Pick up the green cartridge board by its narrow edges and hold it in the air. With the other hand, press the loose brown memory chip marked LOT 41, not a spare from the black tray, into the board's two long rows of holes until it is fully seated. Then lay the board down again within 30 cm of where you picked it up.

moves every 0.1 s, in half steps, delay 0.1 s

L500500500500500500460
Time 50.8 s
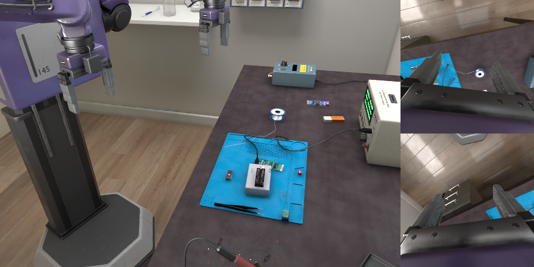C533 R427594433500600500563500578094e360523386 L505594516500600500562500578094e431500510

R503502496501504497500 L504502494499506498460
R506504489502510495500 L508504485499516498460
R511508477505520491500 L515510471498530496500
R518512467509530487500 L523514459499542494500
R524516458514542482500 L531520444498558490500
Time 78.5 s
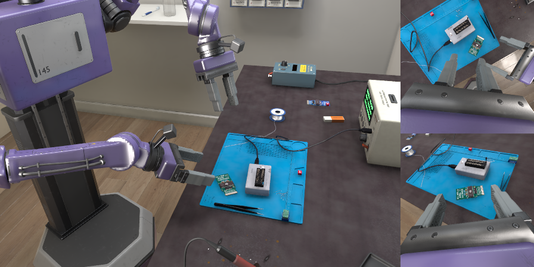C533 R494637419585547524528500404087e369596381 L508605439523592468417502445038e472515527

done
